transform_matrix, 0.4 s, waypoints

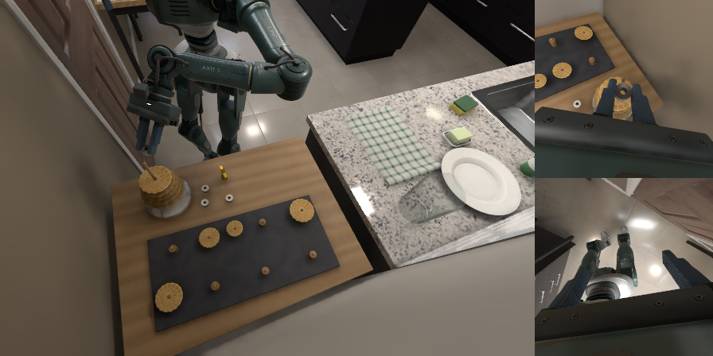R 234 -169 364, 0 0 -100, 0 -100 0, 110. L 524 233 251, 76 9 -65, 12 -99 0, 23. Base. Camera 709 637 758, -45 -17 -88, -47 88 7
right matrix: 1.000 -0.003 0.000 0.234 -0.003 -1.000 0.000 -0.169 0.000 0.000 -1.000 0.364; gripper: 0.110
left matrix: 0.645 0.115 0.755 0.524 0.072 -0.993 0.090 0.233 0.761 -0.004 -0.649 0.251; gripper: 0.023
base: 0.000 0.000 0.000

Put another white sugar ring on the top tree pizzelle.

left matrix: 0.645 0.116 0.755 0.550 0.073 -0.993 0.090 0.237 0.761 -0.003 -0.649 0.247; gripper: 0.021
